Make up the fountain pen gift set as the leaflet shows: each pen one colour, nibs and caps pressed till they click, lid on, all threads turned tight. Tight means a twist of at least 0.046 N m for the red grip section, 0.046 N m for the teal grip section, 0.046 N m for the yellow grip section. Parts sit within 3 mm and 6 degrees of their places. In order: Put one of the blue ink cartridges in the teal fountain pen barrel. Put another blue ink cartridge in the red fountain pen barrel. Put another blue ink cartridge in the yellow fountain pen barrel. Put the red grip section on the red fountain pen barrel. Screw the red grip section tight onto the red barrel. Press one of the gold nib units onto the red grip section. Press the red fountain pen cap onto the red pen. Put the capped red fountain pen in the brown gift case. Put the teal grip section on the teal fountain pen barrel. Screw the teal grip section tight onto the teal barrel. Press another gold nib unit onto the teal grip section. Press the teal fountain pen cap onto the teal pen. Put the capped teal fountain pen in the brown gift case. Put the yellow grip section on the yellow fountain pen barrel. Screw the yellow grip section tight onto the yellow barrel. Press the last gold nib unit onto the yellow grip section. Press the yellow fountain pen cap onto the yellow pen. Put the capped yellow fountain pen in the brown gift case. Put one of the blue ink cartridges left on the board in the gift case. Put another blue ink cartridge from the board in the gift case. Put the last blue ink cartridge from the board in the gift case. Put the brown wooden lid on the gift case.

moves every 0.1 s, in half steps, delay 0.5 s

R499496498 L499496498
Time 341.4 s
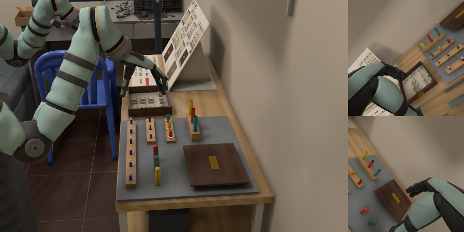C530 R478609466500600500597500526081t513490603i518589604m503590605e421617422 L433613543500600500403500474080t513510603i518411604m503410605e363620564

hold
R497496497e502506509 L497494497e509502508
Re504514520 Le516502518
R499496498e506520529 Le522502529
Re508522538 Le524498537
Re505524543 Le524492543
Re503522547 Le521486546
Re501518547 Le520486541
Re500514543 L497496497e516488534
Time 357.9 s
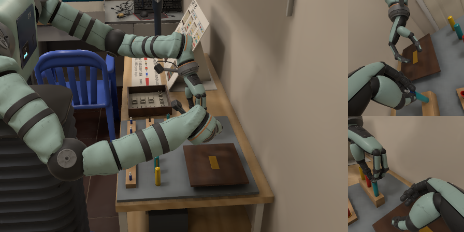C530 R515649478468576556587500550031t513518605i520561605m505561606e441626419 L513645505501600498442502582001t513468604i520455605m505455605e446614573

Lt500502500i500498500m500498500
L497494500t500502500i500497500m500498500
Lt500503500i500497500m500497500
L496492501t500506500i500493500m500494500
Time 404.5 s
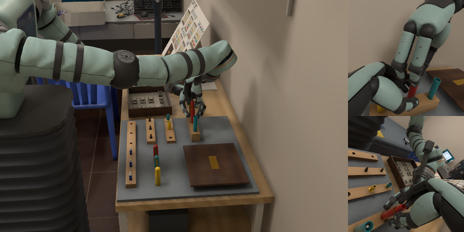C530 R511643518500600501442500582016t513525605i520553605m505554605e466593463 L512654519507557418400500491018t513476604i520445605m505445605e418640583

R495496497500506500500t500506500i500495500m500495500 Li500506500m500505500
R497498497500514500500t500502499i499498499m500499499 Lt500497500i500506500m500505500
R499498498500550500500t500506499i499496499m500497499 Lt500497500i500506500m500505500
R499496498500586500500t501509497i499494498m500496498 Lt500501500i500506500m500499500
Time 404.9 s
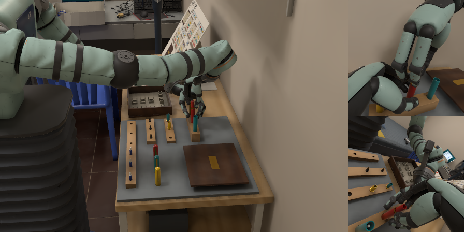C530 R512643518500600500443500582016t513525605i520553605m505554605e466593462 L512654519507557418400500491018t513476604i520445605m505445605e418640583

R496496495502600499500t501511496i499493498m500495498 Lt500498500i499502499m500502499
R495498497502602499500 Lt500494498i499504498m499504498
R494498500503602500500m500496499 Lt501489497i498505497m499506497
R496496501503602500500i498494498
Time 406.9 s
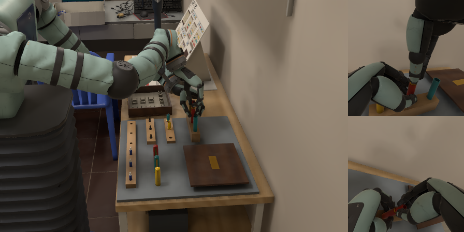C530 R511643518500600500580500440002t512533604i520547605m505546605e464600463 L512654519507557418400500491006t513471603i521453606m505451605e418640583

hold
R497496500500494500500t501504499i499498499m500499500 Lt500495499i499504499m500503499
R497496500500482500500t500501500i500499500m500499500 Lt500499500i500501500m500501500
R497498497500448500500t500499500i500501500m500501500 Lt500501500i500499500m500499500
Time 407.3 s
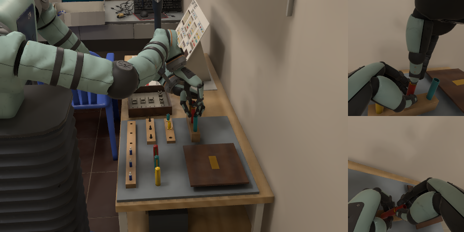C530 R511643518500600500580500440002t513532604i520547605m506547604e464600463 L512654519507557419400500491006t513471603i520453606m505451605e418640583

R497498497500416500500t500499500i500502500m500502500 Lt500501500i500498500m500498500
R496498495500400500500t500498500i500502500m500503500 Lt500502500m500498500
R496498495501396502500t500498500i500503500m500503500 Lt500503500i500497500m500497500
R497496497501396502500t500495500i500505500m500505500
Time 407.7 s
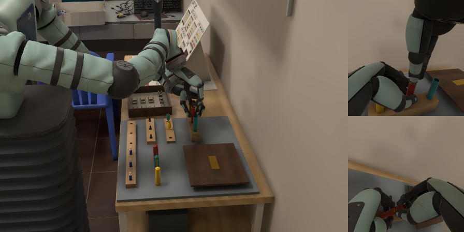C530 R511643518500600500582500443003t513532604i520547605m506547605e464600461 L512654519507557418400500491007t513471604i520453606m505451605e418640583

R499496498501396502500 Li500494500
R499496498501396502500i499502500m500503501 Lm500499500
R499496498503396500500 Li499497499m500499500
R500496500504398502500
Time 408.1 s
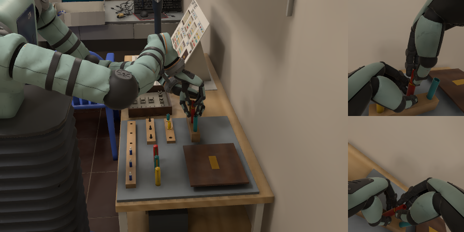C530 R511643518500600499600500503007t513530604i521550606m506549604e464600444 L511654519507557418400500491011t513473604i521451606m505448605e418640583

R502496499503398503500 Lt500501501
R500496500501396502500
R498496501501398502500
R498496501501404502500
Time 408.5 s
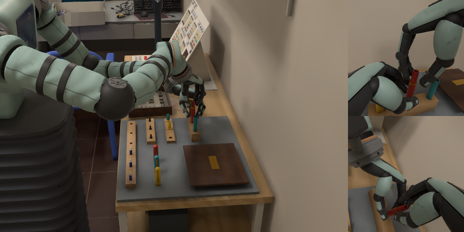C530 R511643518500600498567502574015t513526604i520554606m506553605e464598434 L512654519507557418400500491016t513475604i521445606m505446605e418640583

R498496504500410500500
R494494502500436500500
R493494501500474500500
hold
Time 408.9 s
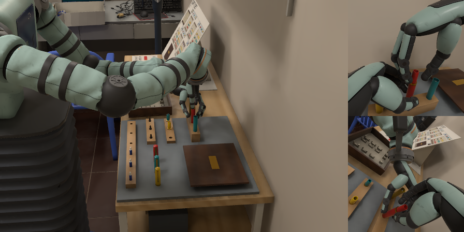C530 R512643517500600499495501600016t513525604i520553606m506553605e465598445 L512654518507558419400500491018t513476605i520445605m505446605e418640583

hold
hold
hold
R496498498500502500500t500504500i500495500m500496500 Lt500495499i500502500m500503500
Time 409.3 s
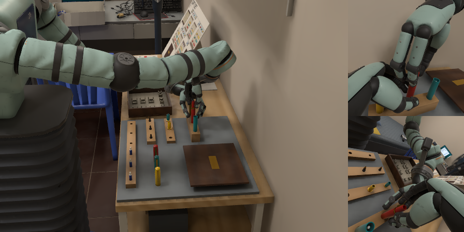C530 R512643518500600501443499582016t513525604i520553606m506553605e466593463 L512654519507557418400500491018t513476605i520445605m505446605e418640583

R494496500500504500500t500505500i500494500m500495500 L498498501t500494499i500503500m500504500
R495496497500506500500t500505500i500494500m500495500 Lt500494500i500503500m500504500
R495496497500516500500t500501500i500498500m500499500 Li500504500m500505500
R497498497500550500500t501505499i500497499m500497499 Lt500502500i500504500m500505500
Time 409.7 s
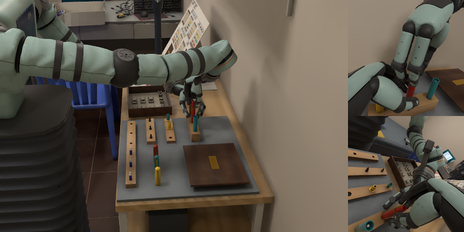C530 R512643518500600500442500582016t513525604i520553606m506553605e466592463 L511654518507557419400500491018t513476605i520445605m505446605e418640583

R497498497500584500500t501509497i499496498m500496498 Lm500499500
R496498495500600500500t501511497i499495498m499494498 Li500504500
R496496498502602499500i499495498 Lt500497500i500499500m500502499
R496496501502602499500t501509497m499495498 L496496501t500493498i500501499m500505498
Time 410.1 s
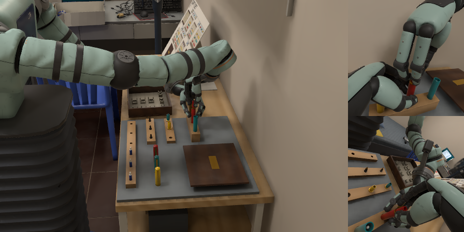C530 R511643518500600500446500584007t513529605i520548606m506549606e466594459 L512654519507557418400500491010t513472604i520448605m505449605e418640583

R496498501503604500500m500495498 Li500501499
R496498501502602499500 Li500502499
R496496501502602499500i499495498 Li499503499m500506498
R498496501502604499500 Lt501494499
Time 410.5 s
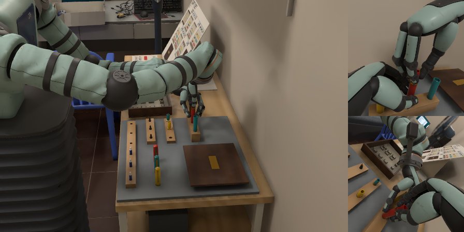C530 R512643517500600498507502600003t513532604i520546605m505548605e464598438 L512654519507557418400500491011t513474604i520451605m505449605e418640583

R500496503500604497500 Lt501493498i499503499
R497496503499604498500e507500576 Lt501492498m499506497
R497496503497604500500 Li500504499m499507497
R498496501497604500500 Lt501492498
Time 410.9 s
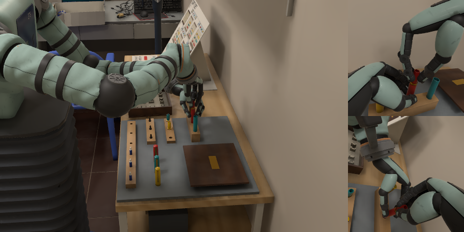C530 R511643517499600499575501566002t513533604i520546605m505547605e465596435 L511654519507557418400500491008t513471604i520451605m505450605e418640583

R497496500496596498500 Lt501491497i499504499
R497496500496558498500
hold
hold
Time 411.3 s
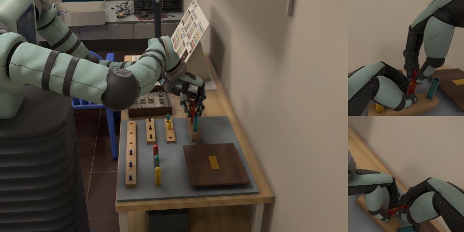C530 R511643518499600501600501492002t513532604i520546605m505547605e466596450 L511654519507557419400500491007t513471604i520451605m505451606e418640583

R495496497500500500500
hold
hold
R497496500500494500500t500507498i499497499m500496498 Lt500493498i500503499m500505498
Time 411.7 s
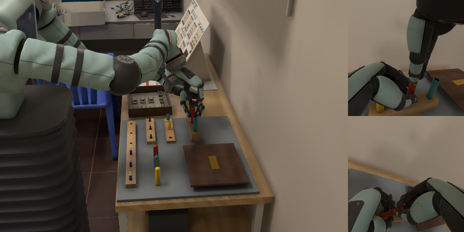C530 R511643518500600500580500440002t513532604i520546605m505547605e465596462 L511654519507557418400500491007t513471604i520451605m505451606e418640583

R499496498500482500500t500502499i500499499m500499499 Lt500498499i500501499m500502499
R497496497500450500500t500499500i500501500m500501500 Lt500501500i500499500m500499500
R497496497500416500500t500499500i500501500m500502500e507502425 Lt500501500i500498500m500499500
R497496497500400500500t500498500i500502500m500502500 Lt500501500i500498500m500498500
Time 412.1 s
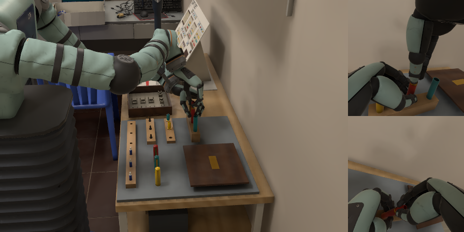C530 R511643518500600500580500440002t513532604i520546605m505547605e465596462 L511654519507557418400500491007t513471604i519451605m505451606e418640583

R497498497501396502500t500498500i500502500m500503500 Lt500502500i500497500m500497500
R497498497501396502500t500496500i500504500m500505500 Lt500503500
R499496498501396502500m500504500 Lt500502500i500498500m500496500
R499496498501396502500i500503500m500503500 Li500498500m500498500
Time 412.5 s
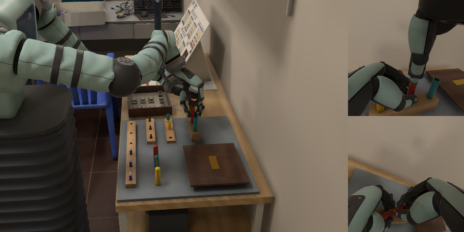C530 R511643518500600500594500465004t513531604i520547605m505548605e466597452 L511654519507557418400500491009t513472604i520450605m505450606e418640583

R499496498503396500500t500498500i500503500 Lt500501500
R500496497503398500500
R502496499501398502500
R501494502501398502500
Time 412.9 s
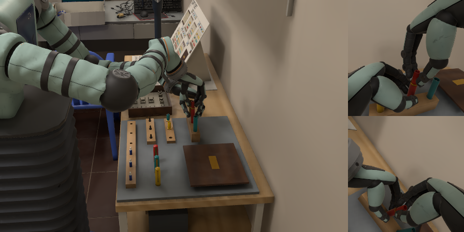C530 R511643518499600499591501542010t513528604i520550605m505552605e465596437 L511654519507557419400500491014t513475604i520447605m505447606e418640583

R500494503503398500500
R498496501501402502500
R498496501498410501500
R496496501500438500500
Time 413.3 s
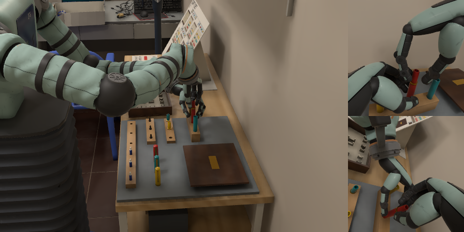C530 R511644517500600498534502594015t513526604i520553605m505554605e465596436 L511654519507558419400500491017t513475604i520446605m505445606e418640583

R493496501500474500500
hold
hold
hold
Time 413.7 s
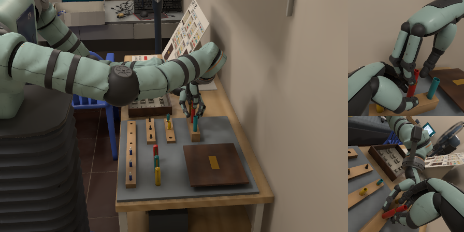C530 R512643517500600500459500591016t513526604i520553605m505554605e466594457 L512654519507558419400500491017t513476604i520446605m505445606e418640583

hold
R496496498500502500500t500503500i500498500m500496500 Lt500497500i500502500m500505499
R496496498500504500500t500504500i500497500m500495500 Lt500496500i500504500m500506499
R496496498500506500500t500504500
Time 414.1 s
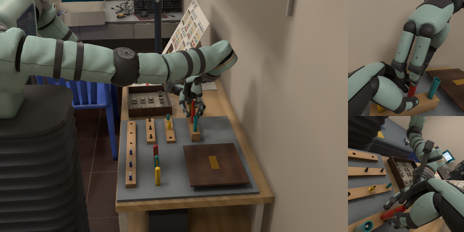C530 R512643518500600501442500582016t513526604i520553605m505554605e466592463 L511654519507557418400500491017t513476604i520446605m505445606e418640583

R496498498500516500500t500504500i500497500m500496500 Lt500496500i500504500m500505500
R496498498499550498500t500503500i500497500m500497500 Lt500498500i500504500m500499500
R496496495499584498500i500497500 Lt500501500i500504500m500499500
R495496494502600499500i499500500 Lt500499500i500499500m500501500
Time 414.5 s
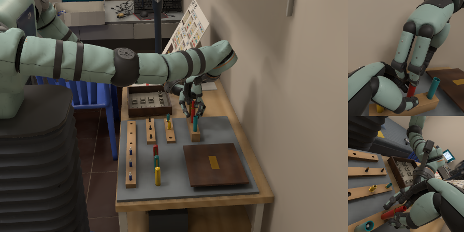C530 R512643518500600500443500582013t513527604i520553605m505552605e466592462 L511654519507557418400500491015t513475604i520447605m505447605e418640583

R495498497503602500500t501505498i499499499m500498498e494496416 Lt500494498i500501499m500504499
R496498501503604500500t501509497i499497499m500497498 Lt501489497i499503499m500506498
R497496503502604499500m500497498 Lt501488496i499504498m500506497
R496496501502602499500i499495499m500497499 Lt502490497
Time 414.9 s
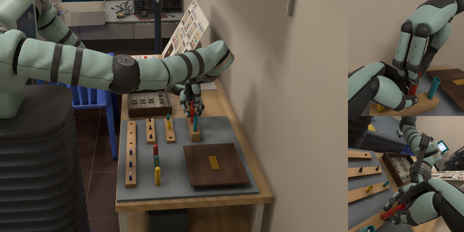C530 R512643518500600498468502595006t513530604i520549605m505547605e466596447 L511654519507557418400500491009t513473605i520451605m505450605e418640584

R496496501502602499500t502507498m500496499 Li499504498m499506497
R498496501500602497500i499494498
R498496501500604497500
R498496501500604497500t502508497i499494498
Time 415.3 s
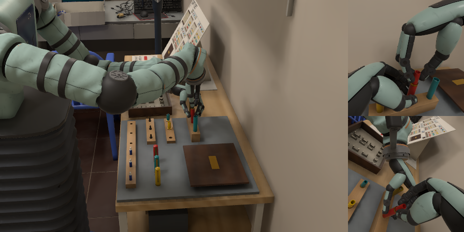C530 R511643517499600498545502589003t512533604i520549605m505546604e465593434 L511654519507558419400500491008t512471604i520451605m505451605e418640584

R498496501499604498500t503508497
R498496501497604500500
R498496501496596498500
R497494500496558498500i498493498m500501501
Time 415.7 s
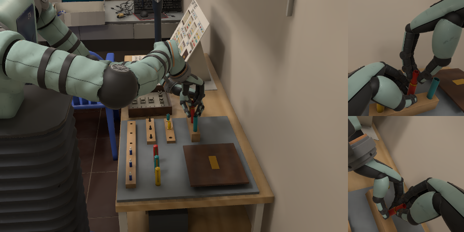C530 R511643518499600500595501531000t512533604i520549605m505544604e466592441 L511654519507558419400500491007t513471604i520451604m505451605e418640583

hold
hold
R497496497
hold
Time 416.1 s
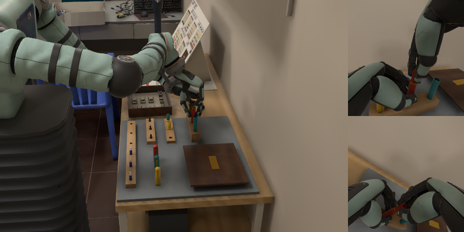C530 R511644518499600502589502454000t512534603i520549605m505542603e466593459 L512654519507557419400500491007t513470604i520450605m505451605e418640583

R497496500
hold
R499496498i498492497
R499496498500502500500
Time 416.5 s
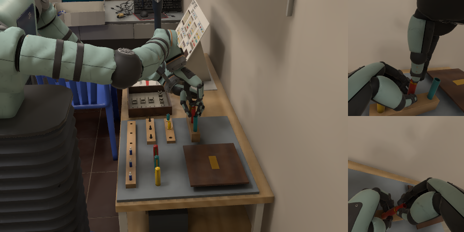C530 R511643518500600500580500440000t512534603i520549606m505542604e466592462 L512654519507557418400500491007t513470604i520450605m505451605e418640583

hold
Lt500492498i499506499
hold
R499496498500496500500t502504499i499496499 Lt500496499i500503499m500503499
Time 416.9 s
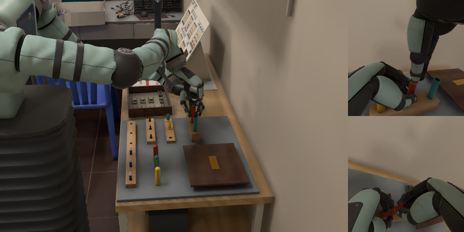C530 R511643518500600500580500441000t512534603i520549606m505542604e466592462 L512654519507557418400500491007t513470604i520450605m505451605e418640583

R499496498500490500500t500501500i501500500m500501500 Lt501500500i500500499m500501500
R497496497500468500500t500499500i500501500e505498469 Lt500501500i500499499m500499500
R496496498500430500500t500499500i500502500m500502500 Lt500502500i500498500m500498500
R497498497501406502500t500498500i499502500m500503501 Lt500502500i500498500
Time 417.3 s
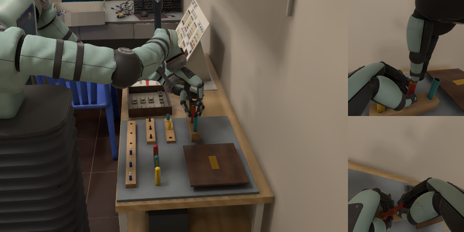C530 R511643518500600500580500440000t512534603i520549605m505542603e466592462 L512654519507557418400500491007t513470604i520450605m505451605e418640583

R497500497501398502500t500497500i499503500m500504501 Lt500503500i500498500m500498500
R497502497503396500500t500493500i500506499m500512501e496502419 Lt500502500
R497502497503396500500i500504499m500510501 Li499500500
R497502497501396502500t501495501i500501500 Li500501500
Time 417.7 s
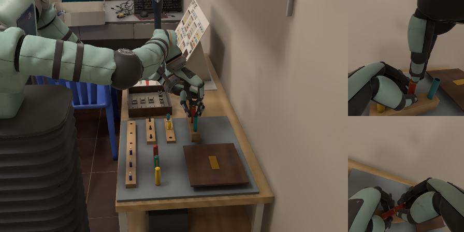C530 R511643518500600499590500457002t512532604i520551606m505542603e467592455 L511654519507557418400500491009t513471604i520448605m505450605e418640583

R499500498501396502500t501497501m500503501 Lt500501500i500499500m500498500
R500502500503396500500
R502502499503398500500t500499500 Lt500502500
R500500500501398502500
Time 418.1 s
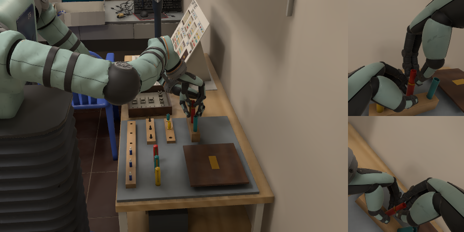C530 R511644518499600499595501533012t512528604i520555605m505549604e466593438 L511654519507557418400500491014t513474604i520446605m505448605e418640583

R498500501501398502500
R498500501501404502500 Lm501500500
R498500501501414502500
R498500501500422500500
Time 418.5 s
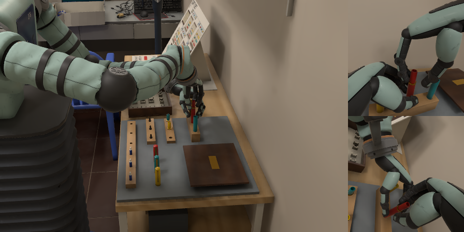C530 R511645517500600498543502590018t513524605i520555606m505555605e465594435 L511654519507557419400500491016t513475604i520446605m505446605e418640583

R496498501500450500500
R493496501497482500500
R493496498497496500500
hold
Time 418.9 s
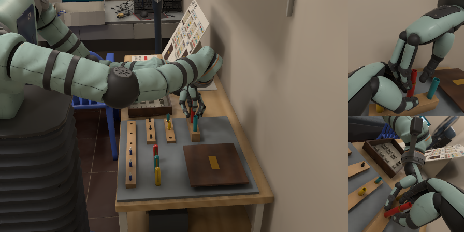C530 R512646517500600500470500595019t513524604i519555606m505555605e466595453 L512654519507558419400500491017t513476604i520446605m505446605e418640583

Rt500502500i501498500m500499500 Lt500499500m500502500
R496496498499502498500t500505500i501494500m500495500 Lt500496500i500504500m500505500
R496496498499504498500i500494500 L498498501m500505500
R495498497500506500500t500505500i500494500m500495500 Lt500496500m500506500
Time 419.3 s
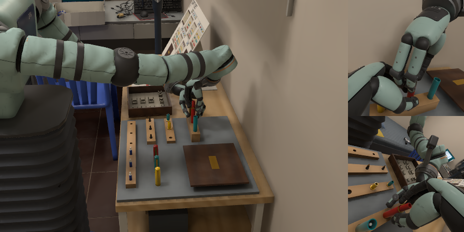C530 R512646518500600500442500582019t513524604i519555606m505555605e465592465 L511654519507557418400500491017t513476604i520446605m506446605e418640583

R496498495500510500500t500504500i500494500m500495500 Lt500496500i500504500m500506499
R498498494500538500500t500501500i500494500m500495500 L497498497t499501500i500504500m500501499
R496496495500572500500t500504499i499497499m500498499 Li500504500
R495498494502592499500t501511496i498495497m500497497 L496496495501500502500t500495498i500501499m499504498
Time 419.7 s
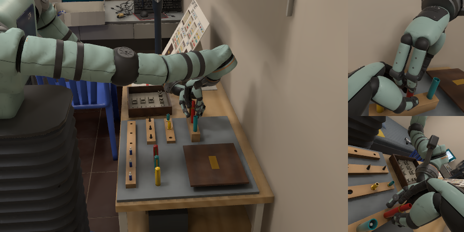C530 R512646518500600500443500582013t513526604i520552606m505552605e466592464 L511654519507557418400500491013t513474604i520447605m506448605e418640584

R495498494502600499500t502517493i498494496m500494496e496494403 L497496497t501489497i499504498m499508498
R496496498502604499500i498493497e498474430 Lt502485495i498506497m499510496
R496496501502604499500i498492497m499492496 Lt502485495i498507497m499511495
R496496501503602497500t503514495m499490496 Lt501488496i499506498m499510496
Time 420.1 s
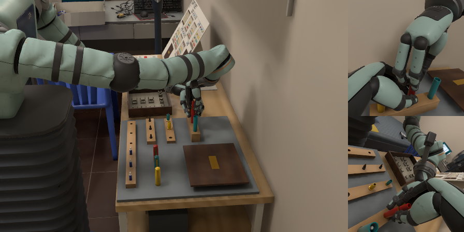C530 R512646518500600498463501593007t513528605i521547607m505548606e466596450 L512654519507557418400500491010t513473605i520450606m506450606e418640583

R496498501502602499500 Lt501486495i499507498m499511495
R497496500502604499500
R500496500500604497500 Li499506498
R500496500500604497500 Lt502486495
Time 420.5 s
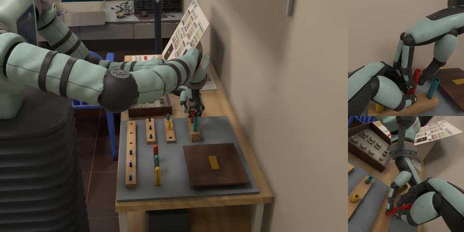C530 R511647517500600498538502593004t512532603i520546605m506550605e466592434 L512654518507558419400500491007t513470604i520451605m506451606e418640583

R498496501499604498500
R498496501499604498500
R498496501499604498500e494494597
R497494500496576498500 Lt502487496i499505498m499510495
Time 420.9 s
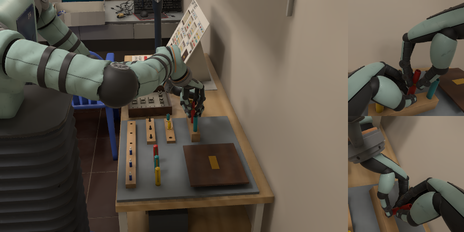C530 R511647517499600500592501539004t512531604i520546605m505550605e467591439 L511654518507558419400500491007t512470604i520451605m506451606e418640583

R497494500496532498500 Lt502486495i498506498m499511495
Lt502487496i499505498m499510495
Lt502485495
R497496497 Li499506498
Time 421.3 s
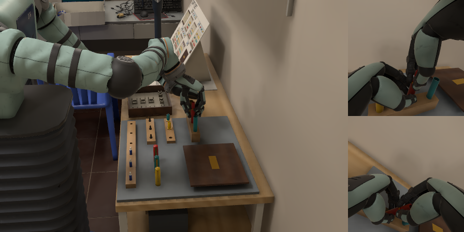C530 R511647518499600502592502461004t512531604i520545605m505549605e467592458 L511654519507558419400500491007t512470604i520451605m506451606e418640583

Lm499510495
Rt502510497i499496499m500493497 Lt501490497i499504499m499507497
R496496498500494500500t501503499i500499499m500498499 Lt500497499i500501499m500502499
R497496497500490500500t500499500i500501500m500501500 L497496500t500501500i500499500m500499500
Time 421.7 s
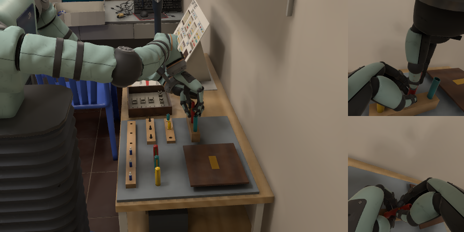C530 R511646518500600500580500440004t512531604i520545605m505549606e466591462 L512654519507558419400500491007t513471604i520451605m506451606e418640583

Rt500499500i500501500m500502500 Lt500501500m500499500
R497496497500488500500t500499500i500502500m500502500 Lt500502500i500498500m500498500
R497498500500452500500t500498500i500503500m500503500 Lt500502500i500497500m500498500
R499498498501416502500t500495500i500508500m500505500 Lt500504500i500496500m500497500
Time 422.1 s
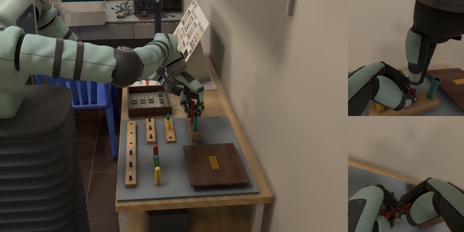C530 R511646518500600500581500441004t512531604i520545605m505549606e466591462 L512654519507558419400500491007t512471604i520451605m506451606e418640583

R497496497501400502500t501495500i500509500 Lt500502500i500498500m500496500
R496496495500396500500i500506500e499498416 Li500499500m500497499
R497498497500396500500i500502500m500500499
R499496498501396502500 Li500499500
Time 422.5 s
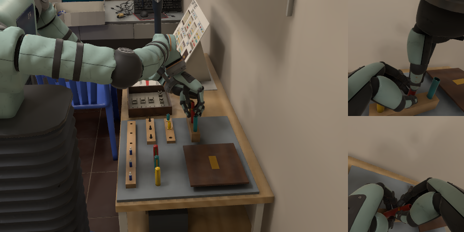C530 R511646518500600500588500452008t512529604i520547605m505551606e467592457 L511654519507558419400499491011t512473604i520449605m506449606e418640583

R499496498503396500500
R499496498503396500500 Lt500501500
R502496499501398502500
R503494500501398502500
